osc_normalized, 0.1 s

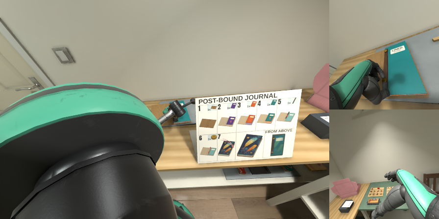R 380 -427 568, 67 43 -60, 67 -71 24, 96, tips 15 -12 123, 21 106 124, 4 106 125, -13 107 122, -28 104 102. L 367 481 29, 15 5 -99, -12 -99 -7, 3, tips 17 -33 107, 18 -59 109, 6 -44 74, -10 -40 66, -22 -39 60. Base. Head 58 38. Camera 88 73 533, 36 67 -65, 84 -53 -8

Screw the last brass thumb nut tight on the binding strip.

[0.000, 0.000, 0.000, 0.000, 0.000, 0.000, -1.00, 0.000, 0.000, 0.000, 0.000, 0.000, 0.000, 0.000, 0.000, 0.000, 0.000, 0.000, 0.000, 0.000, 0.000, 0.000, 0.000, 0.000, 0.000, 0.001, 0.000, -0.098, 1.00, 0.006, -0.017, -0.006, 0.006, 0.013, -0.007, 0.000, 0.000, -0.012, 0.000, 0.000, -0.012, 0.006, 0.000, -0.013, 0.000, 0.000, 0.000, 0.000, 0.000]
